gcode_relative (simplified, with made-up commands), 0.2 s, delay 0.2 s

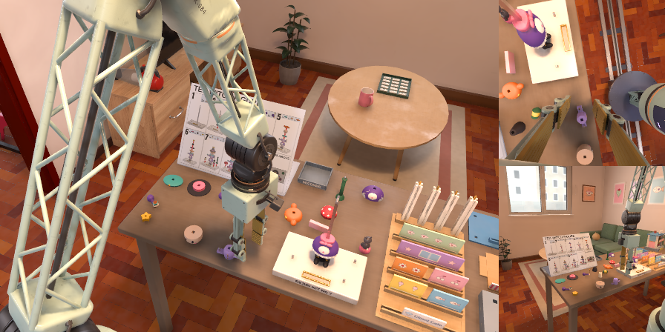R 482 -192 101, 0 -2 -100, -95 30 0, 59. Camera -125 -415 956, 70 27 -66, 38 -92 3

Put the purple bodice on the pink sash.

G91 G1 X4.2 Y21.8 Z-7.0 A0.1 B-0.2 C7.8 S59.4
